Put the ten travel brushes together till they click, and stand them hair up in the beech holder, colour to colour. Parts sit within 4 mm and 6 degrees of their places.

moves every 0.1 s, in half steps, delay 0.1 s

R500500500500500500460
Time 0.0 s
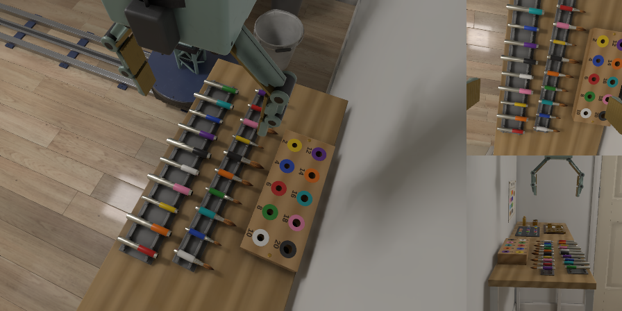C567 R489588305500600500593500463176e466436398

R498502502498506500460
R492506506496516502460
R487512513494524502500
R485518515492532504460
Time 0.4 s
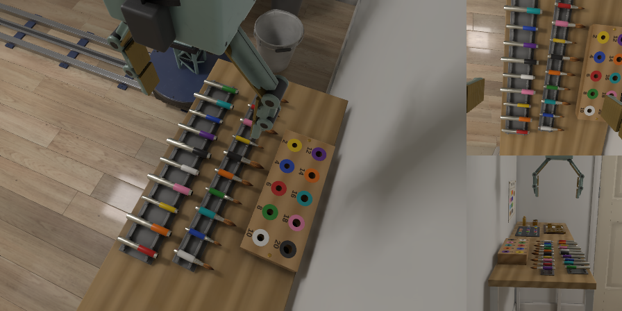C567 R488589306499600498590500456161e466435399

R483522515490536507460
R485524515490538507460
R483528515492538508460
R483530515492538508460
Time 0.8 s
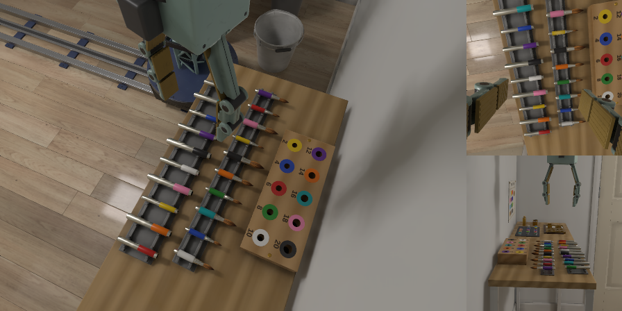C567 R485594309495600493575499434103e467433401

R485534513492538508460
R485534515495538510460
R487538513495536510460
R487540511495536510500
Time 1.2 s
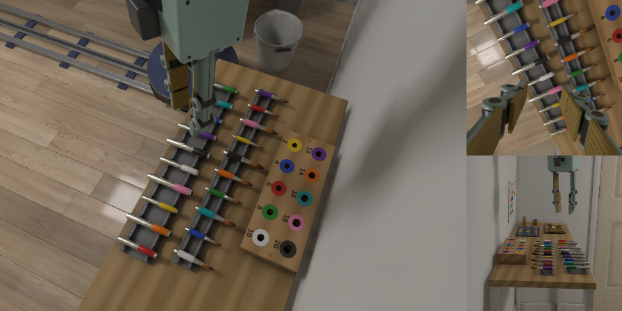C567 R481601312486599491554500416045e469434400

R487540513495538510500
R487544511497538510500
R489546511497538512500
R488546509499538512500
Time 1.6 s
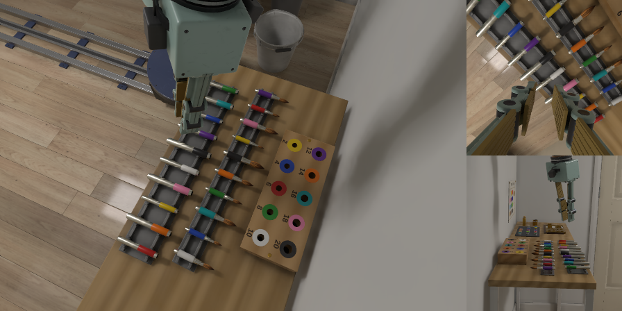C567 R479610314477597493529500404027e474439396

R490546509499538512500
R490548507499538512500
R492548504499538510500
R492550504501538510500
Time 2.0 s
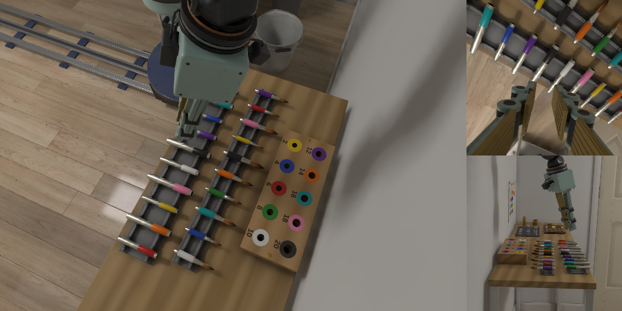C567 R477620316468595500501500400027e479448388

R492550502501538512500
R494552502503536512500
R494554502503534510500
R494558500500528508500
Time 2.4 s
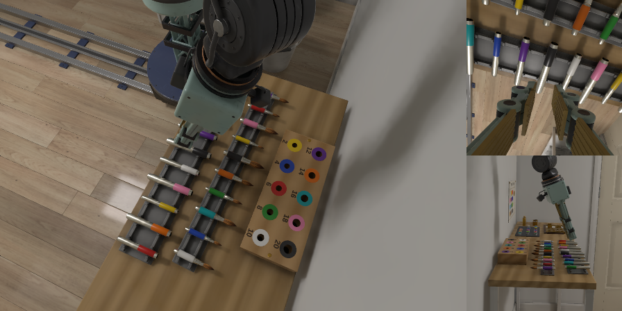C567 R475631316462592511473500404027e483460379

R496550500500518504500
R500534500500508502500
R500514500
hold
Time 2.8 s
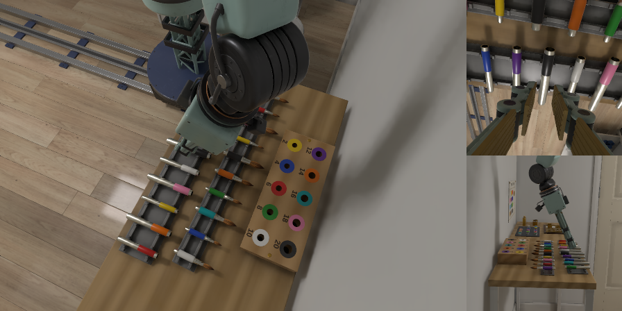C567 R474640316461590517462500408027e484470371

hold
R500504500
R500516500
R500530500
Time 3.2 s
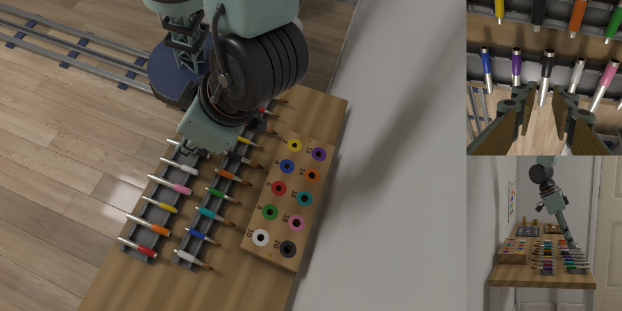C567 R475641316461591516462500407027e485470371

R502536500
R502532500
R502522500
R500514500
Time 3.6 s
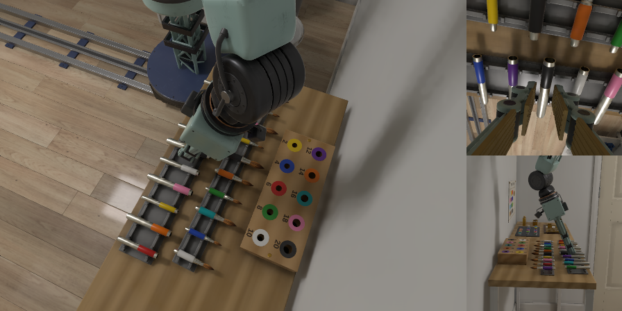C567 R475647316461590516462500407027e486475369

hold
hold
R500500500500500500473
hold
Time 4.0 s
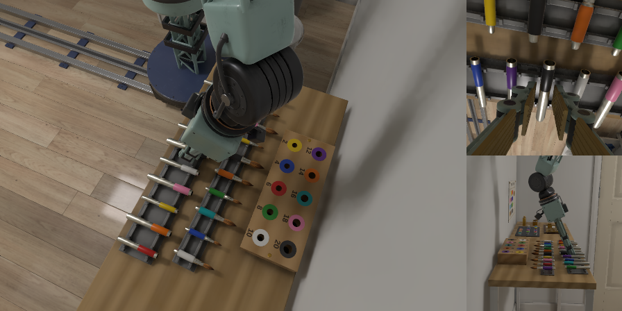C567 R475649316461591516462500407027e486476368

hold
hold
hold
hold
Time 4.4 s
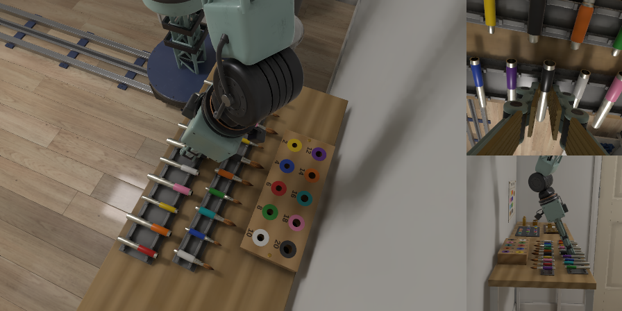C567 R475649316461591516462500407015e486476368

R500498500500500498500
R502486498498500494500
R504472494495500490500
R509458481491500478500
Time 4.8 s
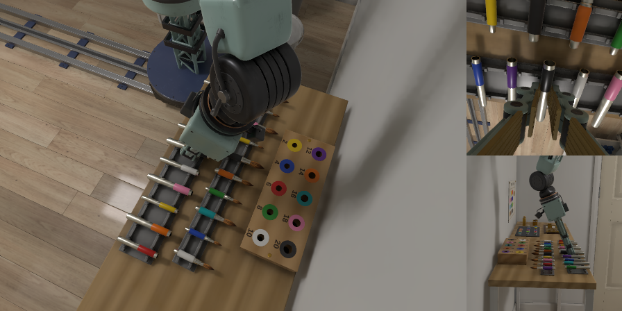C567 R475647316463592515462500407014e485475369

R514452469488500469500
R522450459486500461500
R529454448486500459500
R537460438486500459500
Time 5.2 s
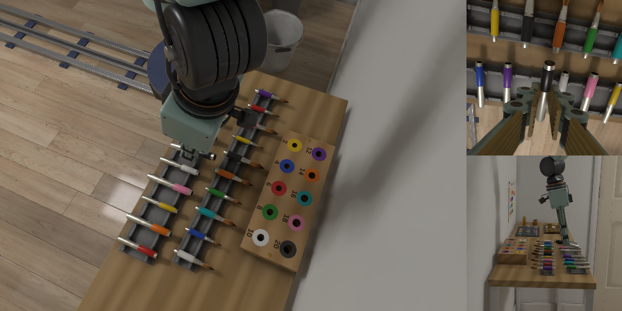C567 R479637309483598506463499407014e476463374

R544464431484500459500
R550468427484502459500
R556472425484502457500
R560476425482500457500
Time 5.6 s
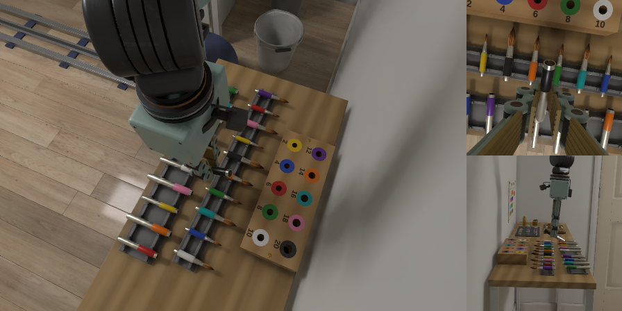C567 R488630295509600496462500408014e466458376

R562478426482500457500
R562480428482500459500
R562484430482500459500
R565488436482500459500
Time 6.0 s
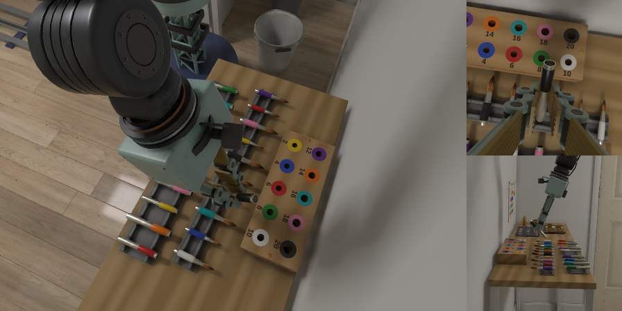C567 R501626280535593486462500407014e461461373

R563488438482500457500
R559492445482500457500
R557494449482502457500
R552500457482502457500
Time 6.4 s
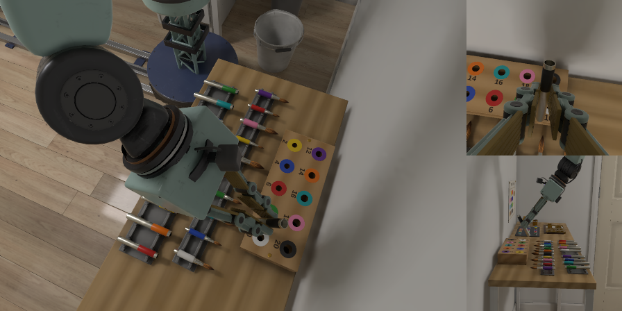C567 R514624269558579477463500407014e457468367

R544504463482502457500
R533508474481500455500
R523510483482500457500
R513514487484502463500
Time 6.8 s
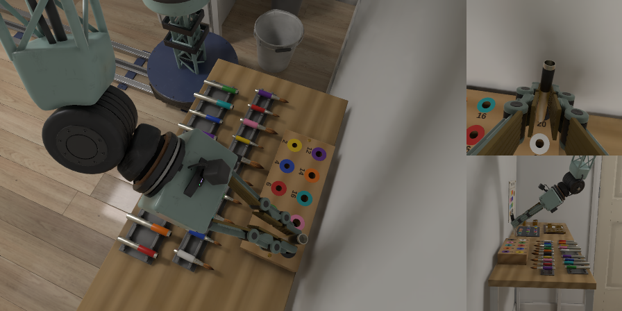C567 R522624262576557469462500407014e453480359

R506514494489502475500
R502512498493500486500
hold
R500502500500500498500
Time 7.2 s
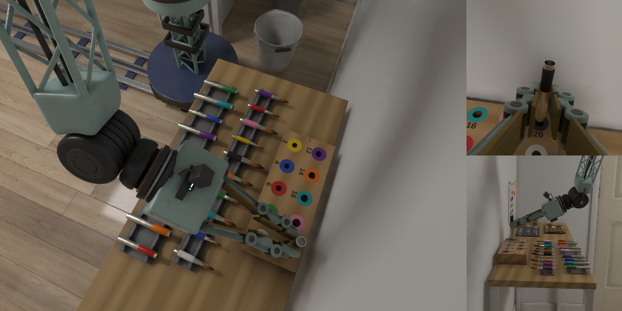C567 R524627261584542465462499408014e449491353

hold
hold
R502504500
R502512500
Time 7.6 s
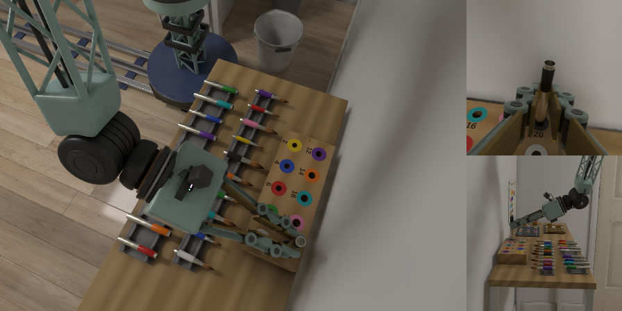C567 R524627261584542465462500408014e449491353

R500520498
R500528500
R500532500
R500534500
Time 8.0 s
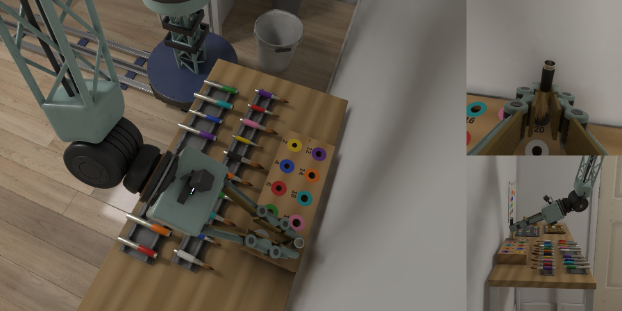C567 R524632261584542465462500408014e449494351

R500530500
R500526500
R500520500
R500512500
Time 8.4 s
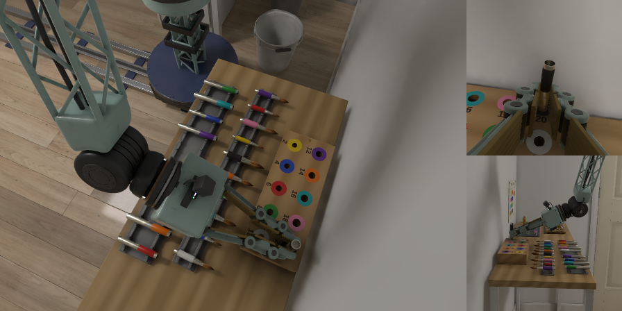C567 R524638261584542465462500408014e449500349

R500504500
hold
hold
R500500500500500500512
hold
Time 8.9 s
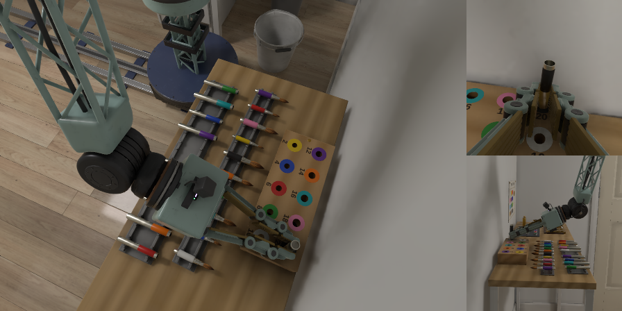C567 R524639261584542465462500408014e450501349

hold
hold
hold
R490498505502500504500
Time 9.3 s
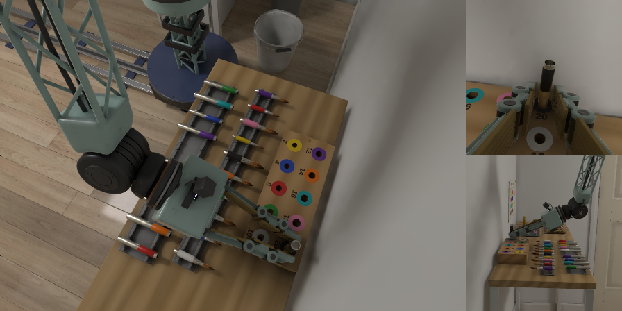C567 R524639261584542465462500408027e450501349

R477494511505500512500
R459490522509500522500
R448488537514500531500
R445486547516500537500
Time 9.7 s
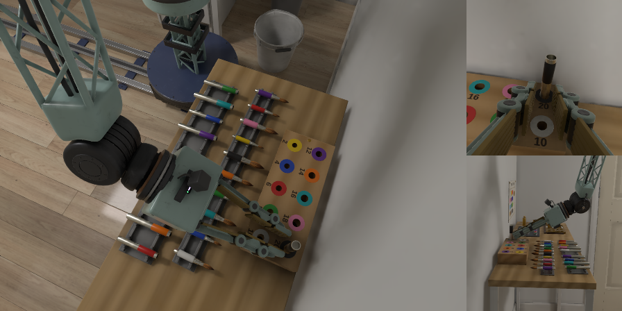C567 R518638264579551467461500408027e448495351

R447484557518500541494
R453488563518500541500
R460488572518500541500
R466490580520500543500
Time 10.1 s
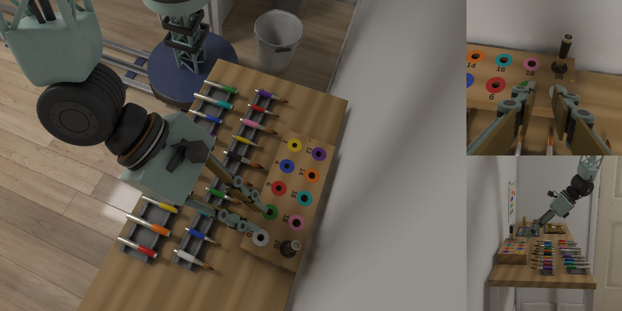C567 R507635276563573473460500408024e449476361

R471492584520500543500
R478494579518500541500
R486498573516500537500
R492502569516498533500
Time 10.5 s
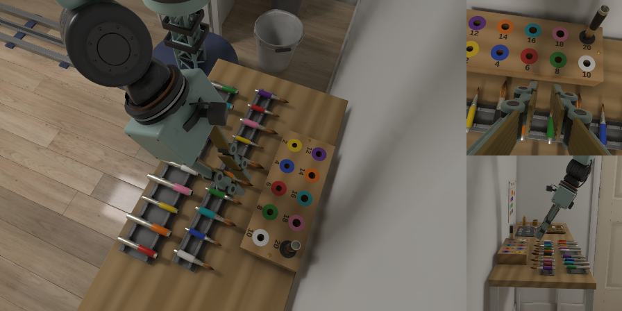C567 R501633293541589481459499409021e457461372

R493506562516498531500
R497508556516500531500
R499510550516500531500
R500516542516500531500
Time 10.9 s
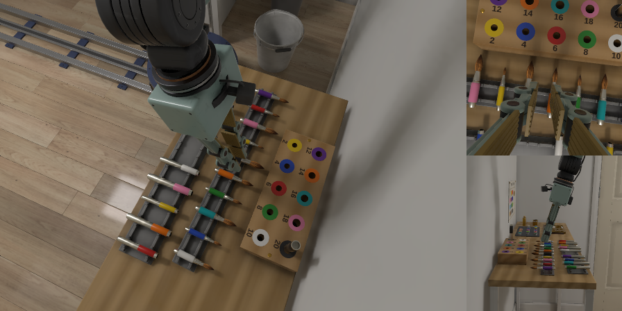C567 R500634305522597490459499409021e466455378

R502520536516500531500
R503520524514500527500
R503518512509500522500
R500512504
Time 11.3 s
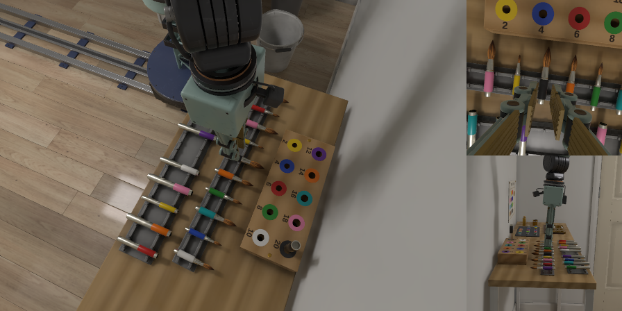C567 R501637311504600499459500409021e476457379

R500506502
R498502502500500502500
hold
hold
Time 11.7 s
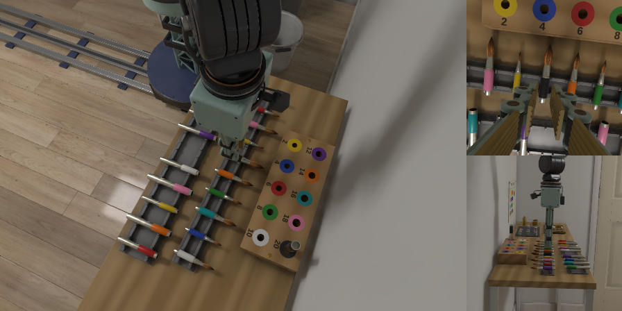C567 R500639312500600500459500409021e479459378

R502516500
R502534500
R502542500
R500534500
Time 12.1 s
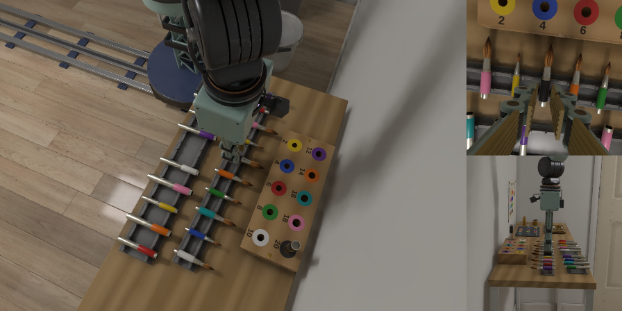C567 R501644312500600500459500409021e480461377

R500522500
R500516500
R500506500
hold
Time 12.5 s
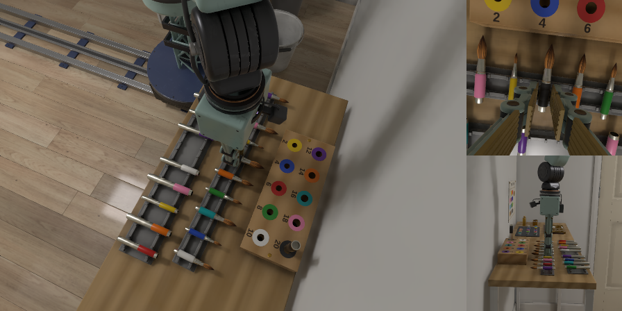C567 R501647312500600500459500409021e481465374

hold
R500504500500500500490
R500504500500500500490
R500504500500500500490
R500504500500500500492
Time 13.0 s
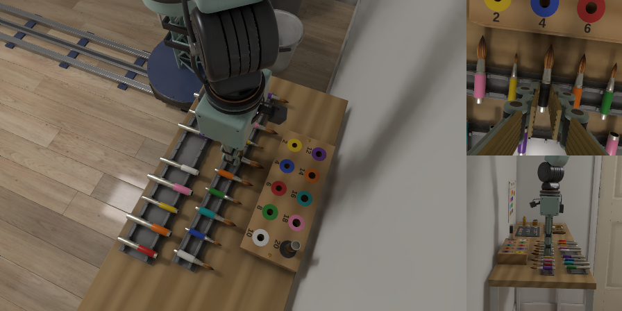C567 R501648312500600500459500409015e481465374

R500504500500500500493
R500504500500500500493
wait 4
R498490498498500496500
R496474494495500490500
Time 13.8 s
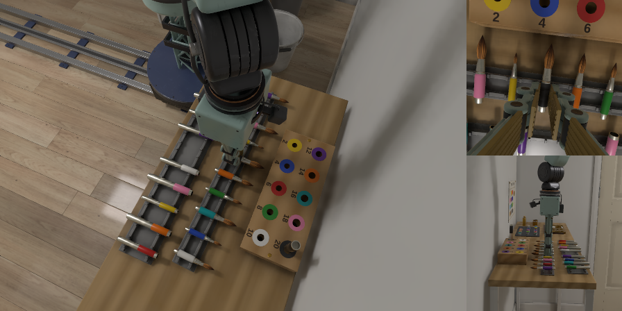C567 R501648312500600500459500409014e481465374

R491460486493500482500
R487458481491500474500
R485462475490500470500
R484460471488500471500
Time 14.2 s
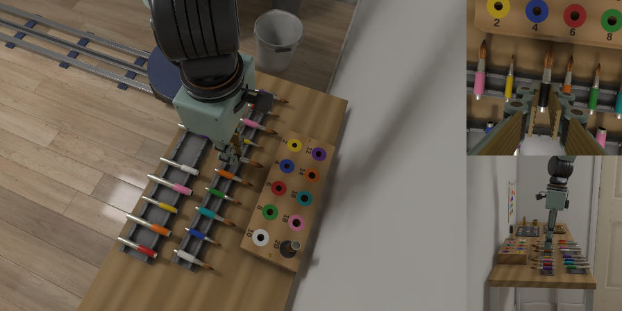C567 R499640309513599494459500409014e474459377

R484464467488500473500
R486462463488500471500
R488464459488500471500
R491464454486500469500
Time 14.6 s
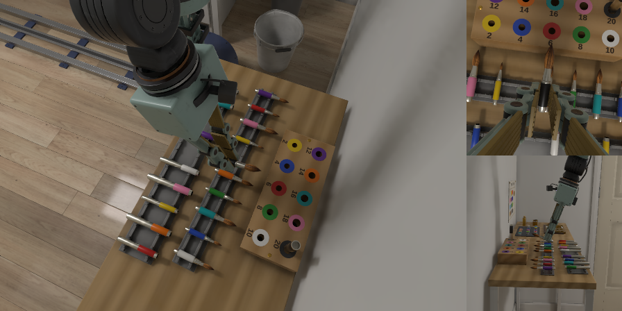C567 R496632302531594486459500409014e461454378

R495460448484498465500
R501458440484498461500
R508460433484500459500
R516464433482500459500
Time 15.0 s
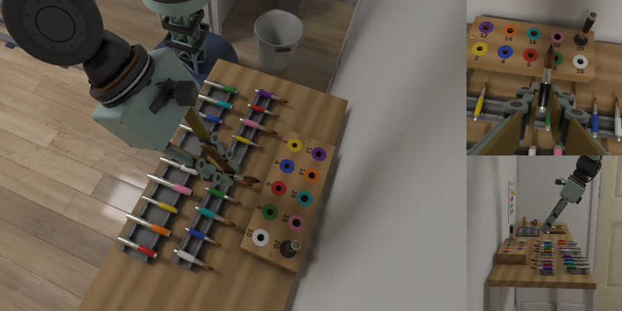C567 R496624291552583478460501408014e450455376

R524466435480500457500
R531468436480500457500
R539474438480500457500
R545480443482500457500
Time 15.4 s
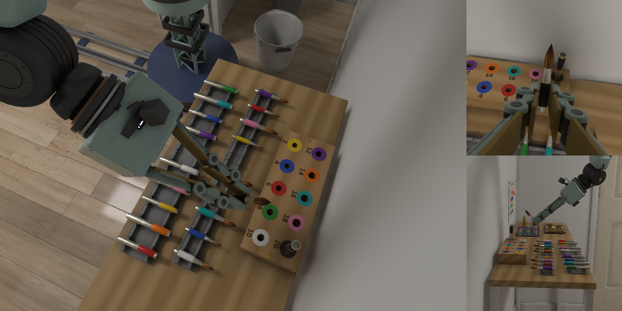C567 R501618278572563470461500408014e441464369

R551484447482502457500
R555488451480502457500
R556494459480502457500
R552502463481502455500
